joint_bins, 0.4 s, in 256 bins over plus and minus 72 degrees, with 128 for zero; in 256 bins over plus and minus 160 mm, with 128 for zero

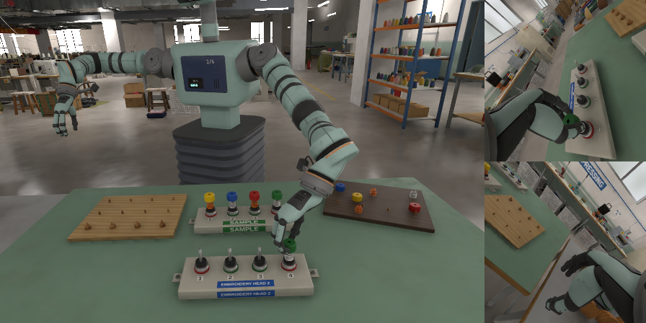R joints 26 91 -24 123 91 -61 42, 430 -330 204, 0 -1 -100, 94 34 0, 50, tips 12 8 105, 20 71 106, 5 70 106. L joints 43 46 0 45 90 -83 -28, 583 478 82, 0 0 -100, -87 50 0, 21, tips 24 -23 104, 20 -57 106, 3 -55 105. Torso joints 319. Base. Camera 1058 604 457, -84 -40 -37, -41 91 -3

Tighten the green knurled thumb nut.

128 128 128 128 128 128 128 160 128 128 128 128 128 128 128 128 128 114 136 131 155 131 122 153 142 121 138 129 128 120 128 129 117 128 128 128 128 128
